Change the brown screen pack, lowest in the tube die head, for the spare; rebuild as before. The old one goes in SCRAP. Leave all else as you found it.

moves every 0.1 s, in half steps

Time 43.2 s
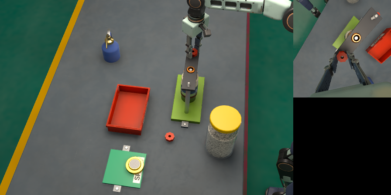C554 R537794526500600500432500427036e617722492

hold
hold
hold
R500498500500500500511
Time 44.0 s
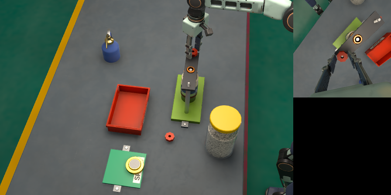C554 R537794526500600500433500426047e618722492

R500502500500568500500
R500500500499600498500
R499500498499610498500
R500500500502610499500
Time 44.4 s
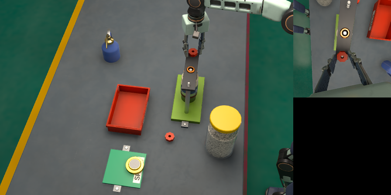C554 R537794526500600500401500488047e616721490

R500500500502612499500
R500498500502614499500
R500500500500612500500
R500500500500610500500
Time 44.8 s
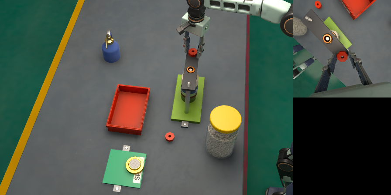C554 R537794526499600500425500566047e615720486

R500500500499612498500
R500500500499610498500
R500502500502610499500
R500500500502612499500
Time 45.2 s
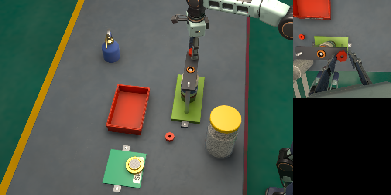C554 R537794526500600500497500600047e613720483

R499500498500610500500
R500500500500614500500
R500500500499612498500
R500500500500610497500
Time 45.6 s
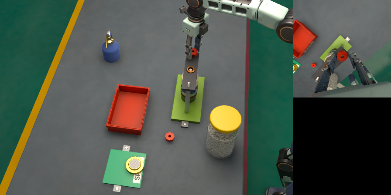C554 R537794526500600500572500569047e611720479

R501500502502610499500
R500500500500612500500
R500500500500612500500
R500502500502612499500
